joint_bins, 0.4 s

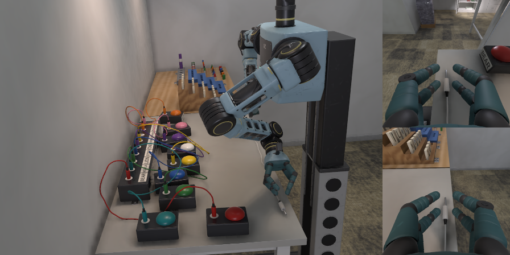R joints 50 85 -135 127 7 -98 -92, 105 -521 67, -1 -85 -53, -100 1 0, 22, tips 19 -19 131, 19 19 131, -19 19 131, -19 -19 131. L joints 63 1 -141 117 80 -105 -43, 108 230 69, 0 85 -53, 100 0 0, 23, tips 19 19 131, 19 -19 131, -19 -19 131, -19 19 131. Torso joints 840. Base. Camera 355 1197 705, 3 -92 -38, -100 0 -8

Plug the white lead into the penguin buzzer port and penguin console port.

128 126 128 128 129 127 129 51 128 128 128 128 128 128 128 128 128 128 128 128 128 129 127 128 127 129 127 52 128 128 128 128 128 128 128 128 128 128 128 128 128 128 128 128
